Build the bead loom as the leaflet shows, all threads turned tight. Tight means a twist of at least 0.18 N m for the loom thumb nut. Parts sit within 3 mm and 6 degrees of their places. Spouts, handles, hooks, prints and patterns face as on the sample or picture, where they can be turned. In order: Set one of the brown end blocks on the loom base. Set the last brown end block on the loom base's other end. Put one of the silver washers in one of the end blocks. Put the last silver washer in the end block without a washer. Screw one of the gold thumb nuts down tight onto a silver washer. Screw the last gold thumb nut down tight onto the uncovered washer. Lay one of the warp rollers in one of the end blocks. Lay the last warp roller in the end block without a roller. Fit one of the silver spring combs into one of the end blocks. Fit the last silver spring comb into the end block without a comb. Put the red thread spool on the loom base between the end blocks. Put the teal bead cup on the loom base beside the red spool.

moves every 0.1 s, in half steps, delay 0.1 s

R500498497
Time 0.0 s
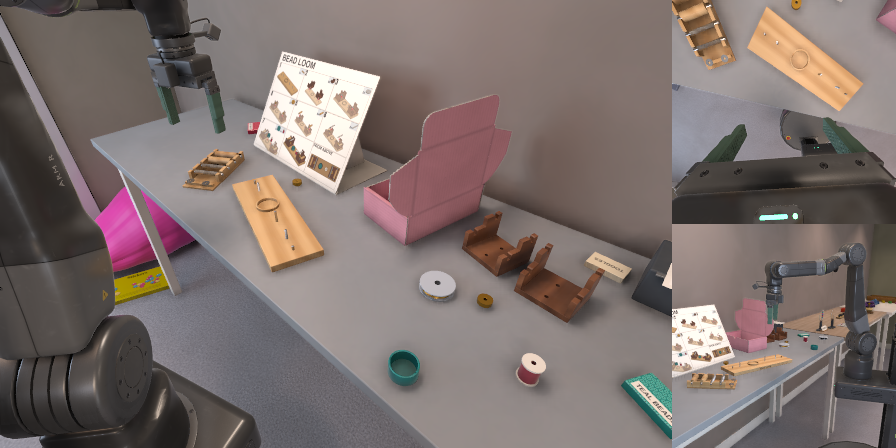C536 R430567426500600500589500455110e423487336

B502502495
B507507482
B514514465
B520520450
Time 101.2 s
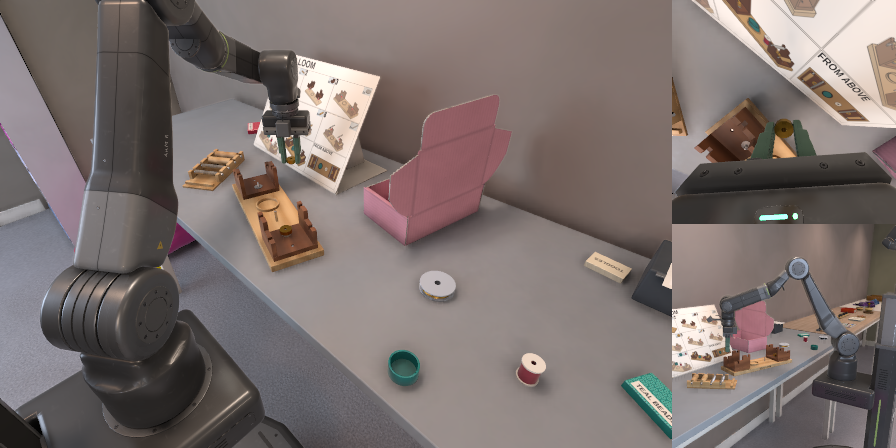C536 R467609472500600500600500497026e437505397

R482468487500410500500
R480470486500412500500
R479472485500412500500
R476474485500410500500
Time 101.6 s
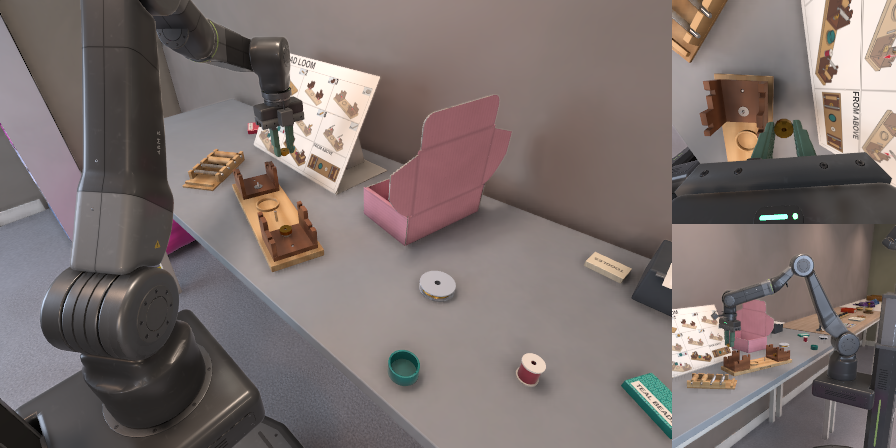C536 R463602470500600500579500561026e435502392

R474476484501410498500
R473478483501410498500
R472480480500410500500
R472484480500412500500
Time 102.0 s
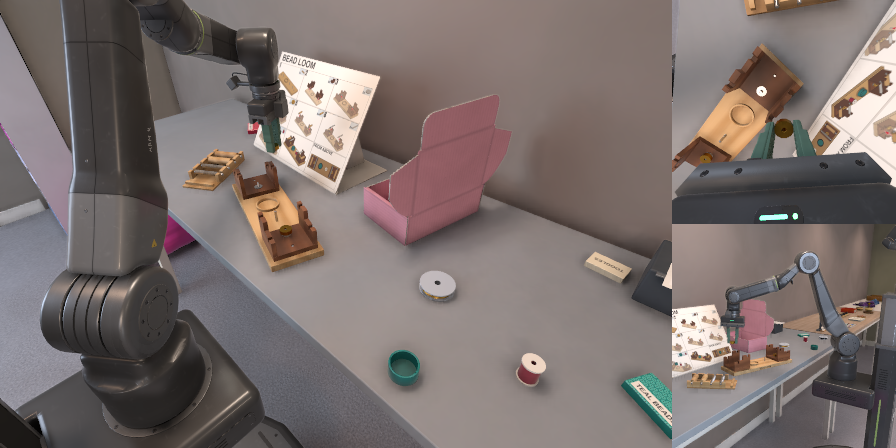C536 R458598467500600501523499597026e432498387

R470488481500412500500
R468494480500410500500
R470510481500410500500
R473522483500410500500
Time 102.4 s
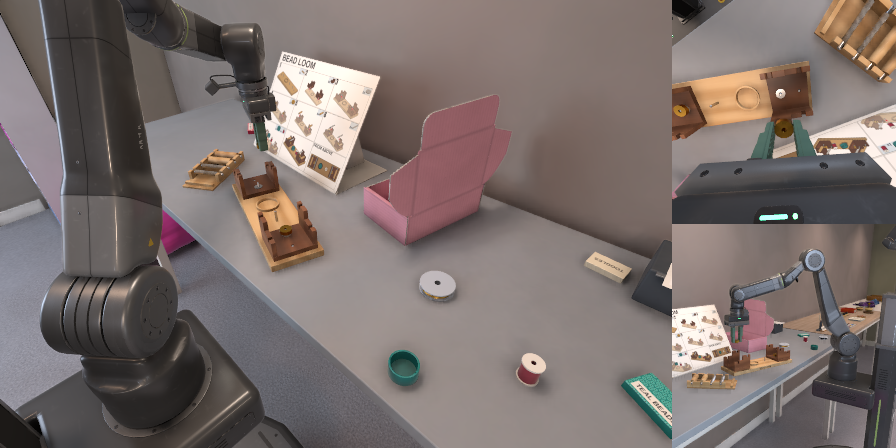C536 R451595463500600500456500590026e429496383

R482534487500412500500
R489544492500416500500
R495550494500432500500
R498550496500452500500
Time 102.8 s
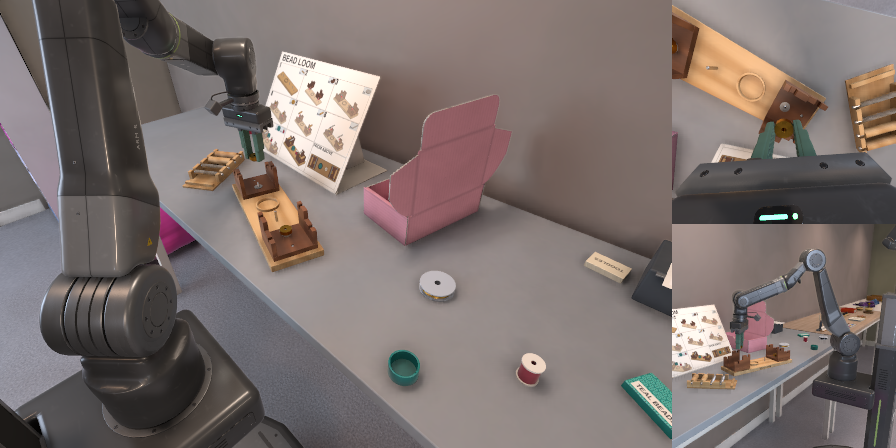C536 R447603461500600500410500544026e427496384

R500548497500474500500
R500540497
R500522497
hold
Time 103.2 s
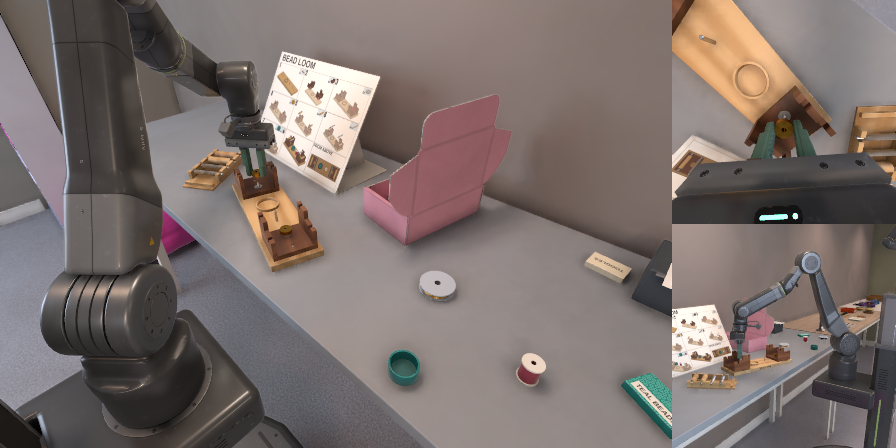C536 R446614461500600500402500522026e427499389

hold
hold
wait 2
R501500498
R500504497
